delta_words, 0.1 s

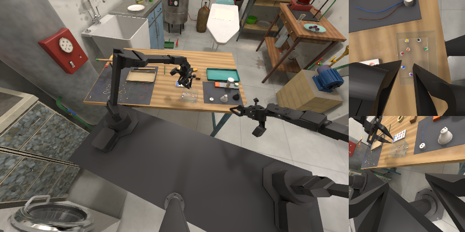R 324 510 349, -53 65 55, 85 43 31, 66. L 105 603 613, 30 95 -10, -49 6 -87, 22. Camera 691, 0 85 52, 100 0 0

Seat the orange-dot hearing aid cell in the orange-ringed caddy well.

R right 0 L down 1 near 7 tipnear 2 ccw 17 tipright 3
